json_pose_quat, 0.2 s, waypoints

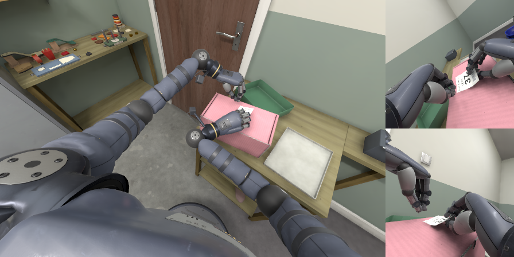R 546 -8 145, 80 -41 -44, 13 -61 79, 1, tips 12 40 123, 21 55 125, 3 57 126, -13 57 122, -28 59 109. L 613 31 165, 3 -41 -91, -7 91 -41, 0, tips 15 -43 124, 21 -54 126, 4 -50 126, -13 -51 122, -28 -53 110. Base. Camera 117 29 583, 53 23 -82, 39 -92 0
{"right": {"position": [0.546, -0.008, 0.145], "rotation": [0.368, 0.811, 0.249, 0.380], "gripper": 0.001, "thumb": [0.012, 0.040, 0.123], "index": [0.021, 0.055, 0.125], "middle": [0.003, 0.057, 0.126], "ring": [-0.013, 0.057, 0.122], "little": [-0.028, 0.059, 0.109]}, "left": {"position": [0.613, 0.031, 0.165], "rotation": [0.006, -0.036, 0.977, -0.211], "gripper": 0.000, "thumb": [0.015, -0.043, 0.124], "index": [0.021, -0.054, 0.126], "middle": [0.004, -0.050, 0.126], "ring": [-0.013, -0.051, 0.122], "little": [-0.028, -0.053, 0.110]}, "base": [0.000, 0.000, 0.000]}

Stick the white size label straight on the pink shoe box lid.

{"right": {"gripper": 0.000, "thumb": [0.012, 0.041, 0.123], "index": [0.021, 0.055, 0.124], "ring": [-0.013, 0.056, 0.122], "little": [-0.028, 0.058, 0.109]}, "left": {"position": [0.607, -0.007, 0.153], "rotation": [-0.007, 0.033, 0.978, -0.208], "thumb": [0.015, -0.047, 0.123], "index": [0.021, -0.051, 0.125], "middle": [0.004, -0.049, 0.125]}}
